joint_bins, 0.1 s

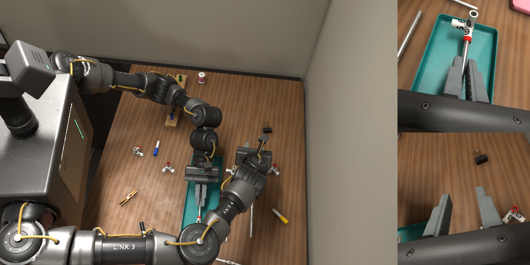R joints 80 5 -90 63 -34 10 -109, 654 139 935, 18 79 -59, 98 -22 1, 34. L joints 48 23 -54 97 -67 -3 -135, 467 -14 846, -9 -78 -61, -99 12 0, 7. Torso joints 711. Base. Camera 438 -540 2022, 3 57 -82, 100 -4 0

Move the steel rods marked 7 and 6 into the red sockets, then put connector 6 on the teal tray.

128 128 128 128 128 128 128 80 127 128 128 127 129 128 127 0 128 128 128 128
